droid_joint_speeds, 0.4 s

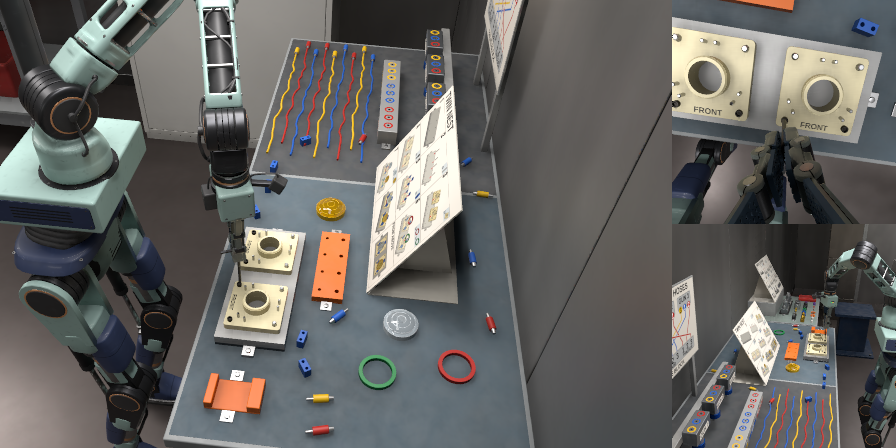R joints -46 52 -81 131 63 60 81, 365 -112 143, 0 -1 -100, 40 -91 0, 4. Torso joints 451. Base. Camera 588 -889 1001, -4 71 -70, 99 9 4

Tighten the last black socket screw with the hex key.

[0.11, -0.40, 0.28, 0.01, -0.34, -0.36, -1.90, 1.00, 0.000, 0.000, 0.000, 0.000]
